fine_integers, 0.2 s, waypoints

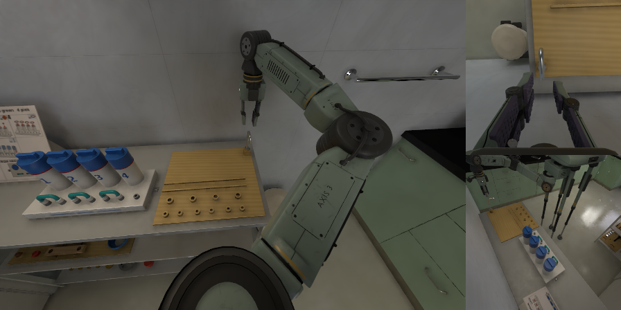R 767 -118 210, -1 0 -100, 4 100 0, 28. Base. Head -5 45. Camera 237 -7 547, 70 -6 -71, -9 -100 0
76656,-11816,20989,-610,-31312,-64,2806,0,0,0,-868,7843

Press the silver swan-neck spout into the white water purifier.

76656,-11816,20289,-572,-31384,17,2806,-5,27,1,-864,7843
